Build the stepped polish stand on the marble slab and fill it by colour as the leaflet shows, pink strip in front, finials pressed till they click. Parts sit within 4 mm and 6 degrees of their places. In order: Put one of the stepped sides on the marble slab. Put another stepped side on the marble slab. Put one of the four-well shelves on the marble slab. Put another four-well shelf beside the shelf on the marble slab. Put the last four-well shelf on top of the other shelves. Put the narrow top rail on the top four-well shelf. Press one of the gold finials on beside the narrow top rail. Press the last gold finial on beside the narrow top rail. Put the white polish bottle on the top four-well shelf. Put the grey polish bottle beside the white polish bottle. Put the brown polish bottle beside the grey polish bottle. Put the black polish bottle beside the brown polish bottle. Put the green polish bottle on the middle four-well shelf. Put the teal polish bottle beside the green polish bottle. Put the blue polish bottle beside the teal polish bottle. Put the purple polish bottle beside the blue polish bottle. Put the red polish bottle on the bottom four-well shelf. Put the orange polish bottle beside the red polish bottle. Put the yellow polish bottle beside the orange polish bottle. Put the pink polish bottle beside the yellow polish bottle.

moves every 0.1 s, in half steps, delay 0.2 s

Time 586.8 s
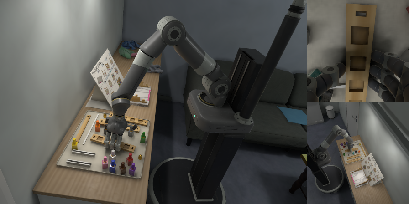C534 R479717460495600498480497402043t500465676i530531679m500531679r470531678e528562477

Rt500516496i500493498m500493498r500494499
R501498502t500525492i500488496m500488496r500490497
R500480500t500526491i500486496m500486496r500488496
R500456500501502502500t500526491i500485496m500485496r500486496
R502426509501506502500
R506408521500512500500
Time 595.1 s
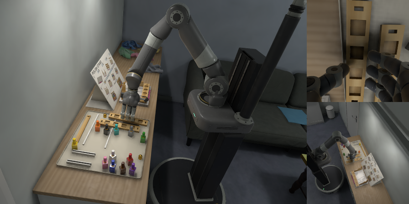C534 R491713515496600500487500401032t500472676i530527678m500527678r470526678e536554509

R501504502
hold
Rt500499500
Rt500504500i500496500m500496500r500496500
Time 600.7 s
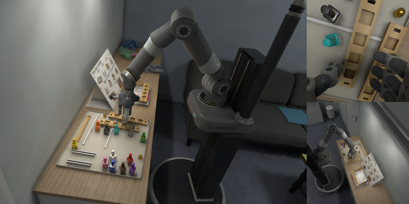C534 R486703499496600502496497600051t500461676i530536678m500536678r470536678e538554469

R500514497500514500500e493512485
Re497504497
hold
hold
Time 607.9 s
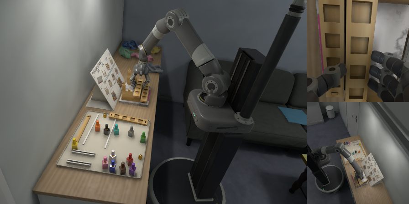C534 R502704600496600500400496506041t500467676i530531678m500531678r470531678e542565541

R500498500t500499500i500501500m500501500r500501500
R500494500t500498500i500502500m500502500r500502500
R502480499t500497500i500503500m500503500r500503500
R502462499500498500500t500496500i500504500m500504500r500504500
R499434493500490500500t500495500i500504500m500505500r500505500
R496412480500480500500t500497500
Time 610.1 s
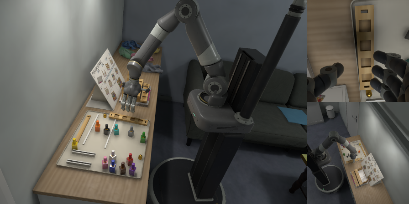C534 R492701519496600498483498402053t500461676i530537678m500537678r470537678e545547512

R499522496
R500506500
hold
hold
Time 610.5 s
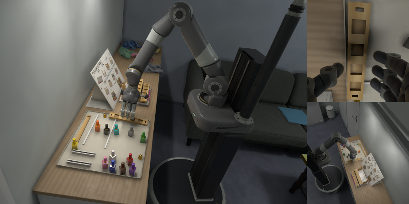C534 R491707516496600497488497401053t500461676i530537678m500537678r470537678e541551512

R501518502t500502500i500499500m500499500r500499500
R503534500501500502500t500509498i500495499m500495499r500495499
R502538499t500502500i500499500m500498500r500499500
R500530497t500510498i500495499m500494499r500494499
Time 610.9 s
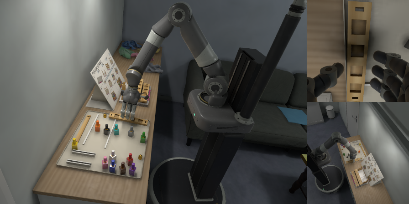C534 R491710516496600498488497401050t500463675i530536678m500536678r470536678e538553513

R499518493t500499501i500499500m500499500r500499500
R499510486t500505500i500497500m500497500r500497500
R498504478t500496502i500500501m500501501r500500501
R497502474
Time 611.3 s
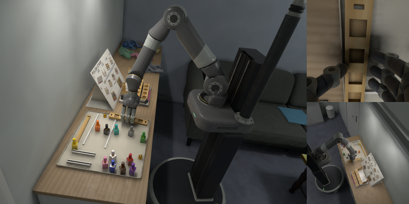C534 R491715514495600498488497401041t500468675i530533677m500532678r470533678e535556512

R497500474t500495501m500501500
R497502477
R499502486t500498500
hold
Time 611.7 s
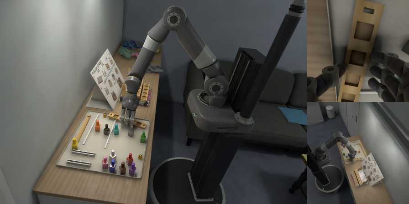C534 R491715509495600498488498401047t500463676i530533678m500533678r470533678e534556508

hold
hold
R500500503500510500500t500497500i500504500m500504500r500505500
R501500504499520498500
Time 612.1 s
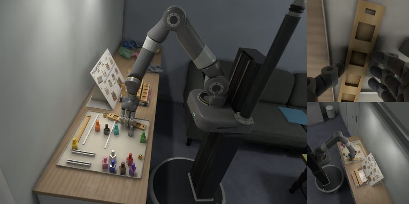C534 R491715509495600498488498401047t500463676i530533678m500533678r470533678e534556508

R501500502499522498500
R501502502500520500500
R501504502500512500500
R501508502
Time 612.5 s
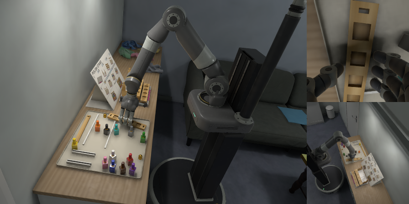C534 R491715509496600498473497404053t500460676i530537678m500537678r470538678e533556507

R498510501500502500500
R500508500
hold
hold
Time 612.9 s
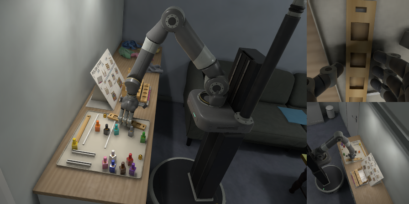C534 R491717509496600498470497405054t500460676i530537678m500537678r470538678e532557507

hold
R500502500t500505500i500495500m500495500r500494500
R500504500
Rt500505500i500495500m500495500
Rt500506500i500495500m500495500r500494500
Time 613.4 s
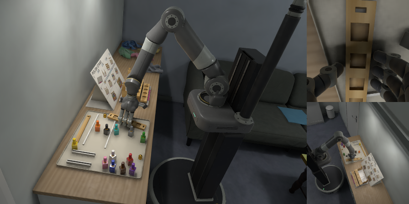C534 R491718509496600498471497404050t500462676i530535678m500535678r470535678e532558507

Rt500506500i500495500m500495500r500494500
Rt500501500i500499500m500500501r500499500
Rt500510497i500496498m500496499r500496498
R500498500t500520494i500491497m500491497r500491497
R500482500t500527490i500487496m500487496r500486496e512486493
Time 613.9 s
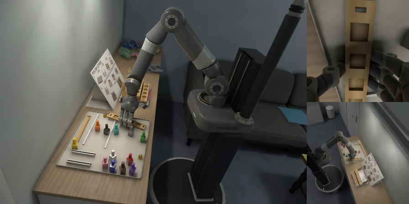C534 R491718510496600499471497404043t500465676i530531678m500531679r470531679e532557507

R500458500t500525491e527470489
R502428499t500525491i500486496m500487496r500486496
R500406500m500486496r500485496
R498392504500504500500
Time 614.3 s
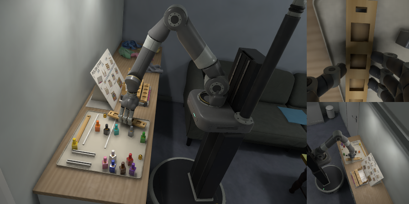C534 R491709509496600498471497404040t500467675i530531678m500531678r470531678e538551505

R499388511500512500500
R499394534500524497500
R498410561499534496500
R495438589499542498500
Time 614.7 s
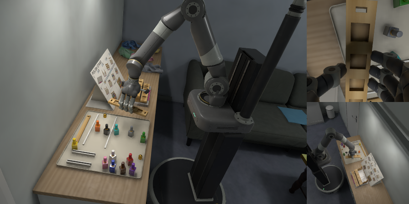C534 R491682515495600499458497409040t500467675i530531678m500531678r470531678e555539502

R494462607499546498500
R495476615499550496500
R495484617500552497500
R495486617499554498500
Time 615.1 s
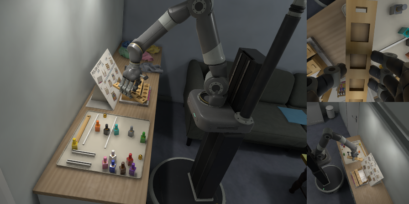C534 R490675535497600499432497426040t500467675i530531678m500531678r470531678e558538507

R496486616499554498500
R496486616500552500500
R495488615500550500500
R495486615500548500500
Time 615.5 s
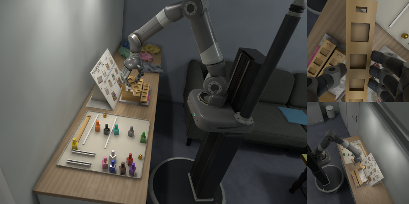C534 R489672561497600499408497460040t500467675i530531678m500531678r470530678e554542515

R495490615500546500500
R497508608500542500500e461544541
R497532595500536500500e458550544
R497564559500524500500
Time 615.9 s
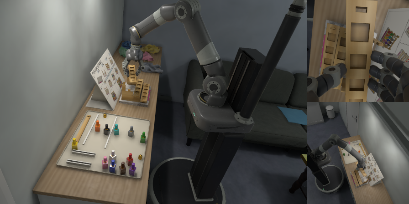C534 R488671586498600499400498495040t500467675i530531678m500531678r470530678e546550524

R500584523501512502500
R500572503503504500500
R500548497
R499524496
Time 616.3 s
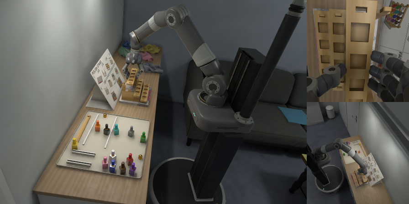C534 R488686594499600499400499507040t500467675i530531678m500531678r470530678e539560532

hold
hold
hold
hold
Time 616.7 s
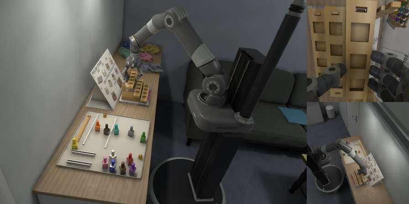C534 R488689594498600500400498507040t500467675i530531678m500531678r470530678e538561532

R500506497501500502500
R502510496503500503500
R500510497
R499508498
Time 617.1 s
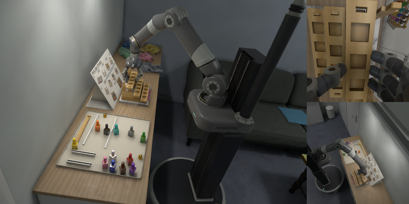C534 R488691593497600501400497507040t500467675i530531678m500531678r470530678e538561532

R500508500
R500508500
R500506500
R500504500
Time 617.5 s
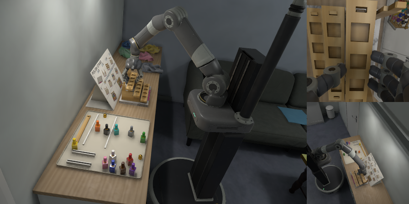C534 R488692593497600501400497507040t500467675i530531678m500531678r470530678e538562532

R500502500
hold
hold
R501504502
R501510502
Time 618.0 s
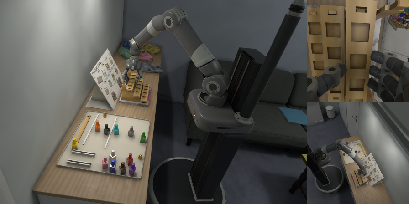C534 R488693593497600501400497507040t500467675i530531678m500531678r470530678e538562532

R500512500
R500508500
R502506499
R502504499
